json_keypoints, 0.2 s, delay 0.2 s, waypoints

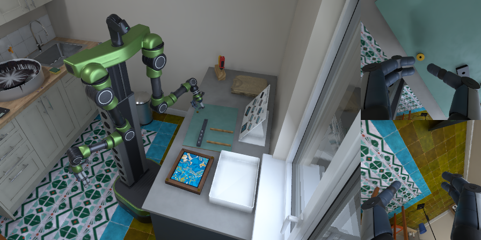R 43 -495 77, 32 -13 -94, 95 0 32, 84, tips 0 -51 146, 12 50 147, -12 50 147. L 201 544 49, 1 0 -100, 99 -14 1, 21, tips 0 20 129, 12 -19 131, -12 -18 131. Base. Camera 1147 -840 1443, -47 57 -67, 79 61 -3
{"right": {"points": [4.8, -479.5, 189.5, -6.2, -495.1, 60.1, 92.2, -494.6, 93.4], "thumb": [0.0, -50.9, 145.7], "index": [11.5, 50.2, 147.0], "middle": [-11.5, 50.1, 147.0]}, "left": {"points": [200.0, 544.4, 169.4, 221.7, 541.2, 49.6, 180.6, 546.8, 49.2], "thumb": [0.0, 20.0, 129.3], "index": [11.5, -18.6, 130.8], "middle": [-11.5, -18.5, 131.0]}, "base": [0.0, 0.0, 0.000]}

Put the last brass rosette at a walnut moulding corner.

{"right": {"points": [5.8, -480.6, 189.2, -5.6, -496.0, 59.8, 93.0, -494.9, 92.8], "thumb": [0.0, -50.5, 145.8], "index": [11.5, 50.5, 147.0], "middle": [-11.5, 49.8, 146.8]}, "left": {"points": [199.2, 543.7, 154.0, 220.1, 540.9, 34.1, 179.5, 547.0, 33.9], "thumb": [0.0, 20.0, 130.1], "index": [11.5, -18.7, 130.7], "middle": [-11.5, -18.5, 130.9]}, "base": [0.1, -0.2, 0.000]}
